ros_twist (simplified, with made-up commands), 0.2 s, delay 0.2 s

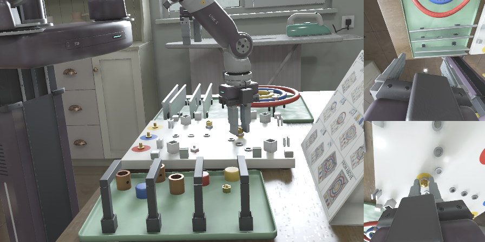R 461 144 50, 0 0 -100, -67 -74 0, 25. L 174 529 251, 0 0 -100, 0 -100 0, 94. Base. Camera 767 -855 383, -41 87 -28, 91 41 -7

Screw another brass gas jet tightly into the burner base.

right_twist: {linear: {x: -0.002, y: 0.000, z: -0.001}, angular: {x: 0.00, y: 0.00, z: -0.01}}
right_gripper: {position: 0.025}
left_twist: {linear: {x: 0.000, y: 0.000, z: 0.000}, angular: {x: 0.00, y: 0.00, z: 0.00}}
left_gripper: {position: 0.094}
cmd_vel: {linear: {x: 0.000, y: 0.000}, angular: {z: 0.00}}
